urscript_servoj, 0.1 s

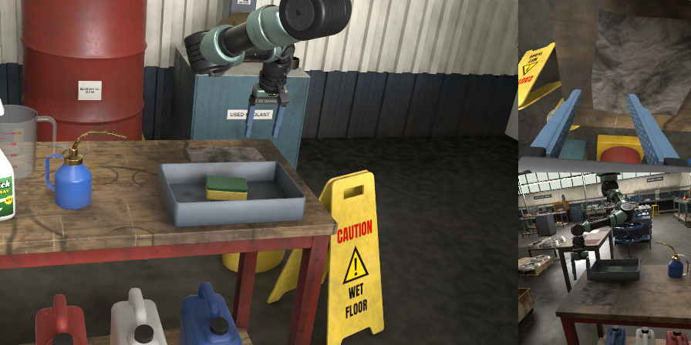R joints -34 61 94 86 -52 -78 -55, 538 -110 87, 21 0 -98, 3 100 0, 63. Torso joints 731. Camera -1005 468 731, 85 -32 -42, -30 -95 12
servoj([-0.5863, 1.0721, 1.6366, 1.5081, -0.9021, -1.3602, -0.9547])
rq_move(54)
set_torso([0.731])

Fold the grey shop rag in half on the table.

servoj([-0.5757, 1.0381, 1.6524, 1.4627, -0.8736, -1.3210, -0.9440])
